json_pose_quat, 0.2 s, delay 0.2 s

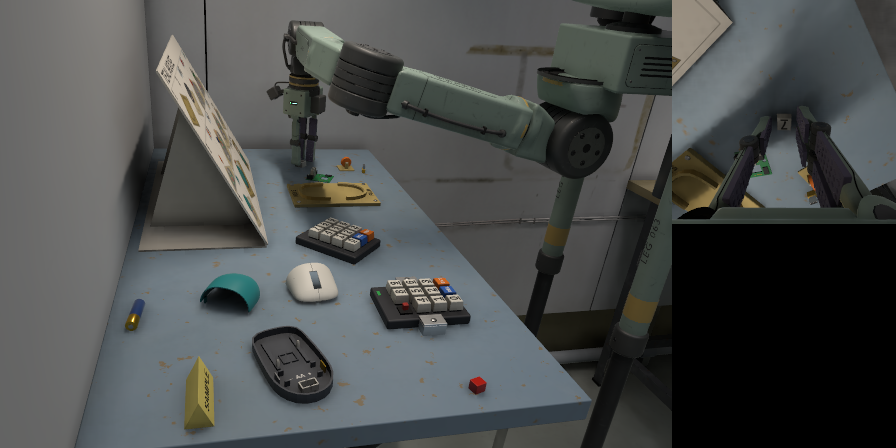R 636 -339 27, 0 0 -100, -55 -84 0, 30. Base. Camera 743 843 396, -15 -90 -41, -99 13 7
{"arm": {"position": [0.636, -0.339, 0.027], "rotation": [0.000, 0.958, -0.287, -0.001], "gripper": 0.030}, "base": [0.000, 0.000, 0.000]}

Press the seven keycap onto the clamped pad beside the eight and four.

{"arm": {"position": [0.636, -0.339, 0.026], "rotation": [0.000, 0.957, -0.290, -0.001], "gripper": 0.008}}
